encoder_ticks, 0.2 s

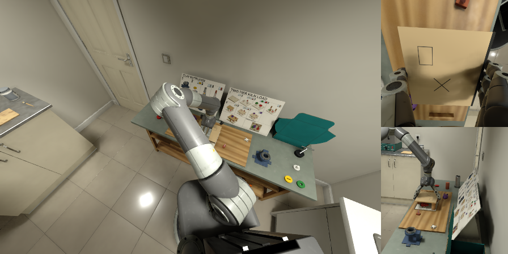R joints -33 61 -55 108 50 60 142, 569 -83 90, 0 0 -100, -82 57 0, 152, tips 0 -97 173, 30 95 175, 0 95 175, -30 95 175. Torso joints 845. Base. Camera 13 144 906, 60 -10 -80, -17 -99 0
1670,2737,1420,3281,2622,2728,3661,152,0,-97,173,30,95,175,0,95,175,-30,95,175,845,0,0,2048

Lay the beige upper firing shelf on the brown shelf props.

1669,2739,1421,3281,2625,2726,3662,152,0,-99,171,30,98,173,0,98,173,-30,98,173,845,0,0,2048
